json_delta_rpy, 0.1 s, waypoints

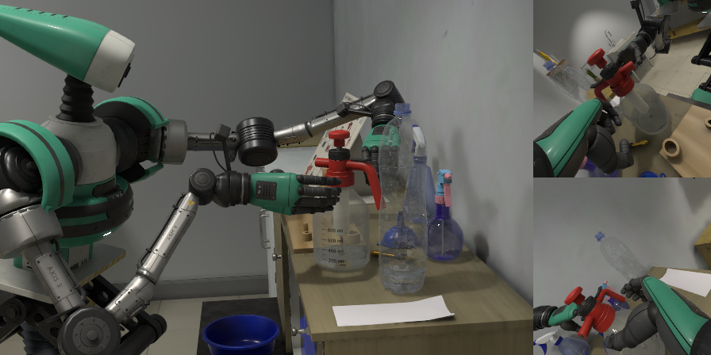R 522 87 1044, 50 85 -14, 86 -51 1, 79, tips 15 0 125, 21 94 125, 4 94 125, -13 95 122, -27 96 107. L 608 234 1000, 0 -19 -98, 5 98 -19, 14, tips 17 -26 106, 17 -66 107, 6 -44 74, -10 -40 66, -21 -39 59. Base. Camera 806 -1167 1331, -29 94 -21, 96 28 -5

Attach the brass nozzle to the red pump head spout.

{"right": {"position": {"x": 0.1, "y": -0.3, "z": 0.1}, "thumb": {"thumb_x": 0.2, "thumb_y": -0.3, "thumb_z": 0.0}, "index": {"index_x": 0.0, "index_y": 0.0, "index_z": -0.1}, "middle": {"middle_x": 0.0, "middle_y": 0.6, "middle_z": 0.0}, "ring": {"ring_x": 0.0, "ring_y": -0.4, "ring_z": 0.1}, "little": {"little_x": -0.3, "little_y": 0.4, "little_z": -0.1}}, "left": {"position": {"x": 10.9, "y": -10.8, "z": -13.9}, "rotation": {"roll": 3.5, "pitch": -0.3, "yaw": -0.5}, "grip": 0.14, "thumb": {"thumb_x": 1.0, "thumb_y": -0.3, "thumb_z": 0.1}, "index": {"index_x": 0.0, "index_y": -1.5, "index_z": 0.2}, "middle": {"middle_x": 0.0, "middle_y": -0.3, "middle_z": 0.4}, "ring": {"ring_x": 0.3, "ring_y": 0.3, "ring_z": 0.0}, "little": {"little_x": 0.1, "little_y": 0.0, "little_z": 1.1}}}
